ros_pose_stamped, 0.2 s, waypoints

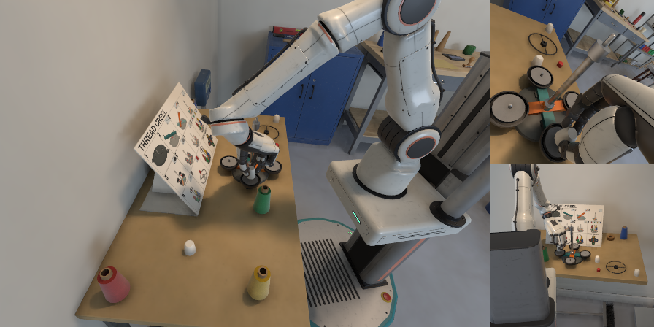R 458 -134 94, -1 1 -100, -83 -56 1, 19, tips 22 45 176, 33 85 178, 8 85 178, -14 61 80, -31 60 72. Base. Camera 634 458 666, -18 -72 -66, -98 18 8
pose: {position: {x: 0.4583, y: -0.1340, z: 0.0941}, orientation: {x: 0.883, y: -0.468, z: -0.007, w: 0.000}}
gripper: {position: 0.0186}
thumb: {thumb_x: 0.0216, thumb_y: 0.0450, thumb_z: 0.1763}
index: {index_x: 0.0334, index_y: 0.0850, index_z: 0.1776}
middle: {middle_x: 0.0083, middle_y: 0.0849, middle_z: 0.1781}
ring: {ring_x: -0.0141, ring_y: 0.0614, ring_z: 0.0796}
little: {little_x: -0.0314, little_y: 0.0597, little_z: 0.0722}
base: {forward: 0.0000, left: 0.0000, turn_left: 0.000}

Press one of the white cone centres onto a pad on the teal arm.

pose: {position: {x: 0.4585, y: -0.1346, z: 0.0884}, orientation: {x: 0.883, y: -0.469, z: -0.013, w: 0.002}}
gripper: {position: 0.0037}
thumb: {thumb_x: 0.0243, thumb_y: 0.0731, thumb_z: 0.1664}
index: {index_x: 0.0311, index_y: 0.0718, index_z: 0.1727}
middle: {middle_x: 0.0077, middle_y: 0.0691, middle_z: 0.1711}
ring: {ring_x: -0.0144, ring_y: 0.0610, ring_z: 0.0799}
little: {little_x: -0.0306, little_y: 0.0591, little_z: 0.0725}
base: {forward: 0.0001, left: 0.0000, turn_left: 0.000}
